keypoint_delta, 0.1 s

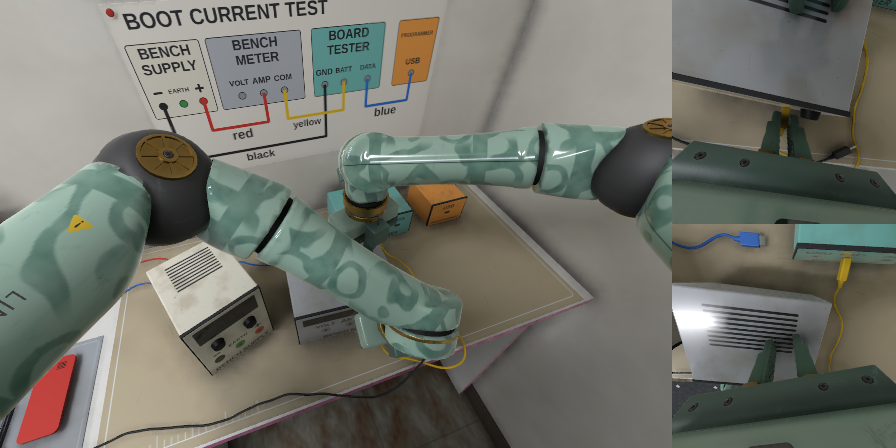R 45 449 353, 0 100 0, 82 0 57, 24. L 74 508 246, -11 91 40, 97 0 25, 11. Base. Head -5 46. Camera 1379, 0 72 70, 100 0 0

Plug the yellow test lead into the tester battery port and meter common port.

R499513501500501497507500502 L500499500490500498510500503 B500500500 E499500
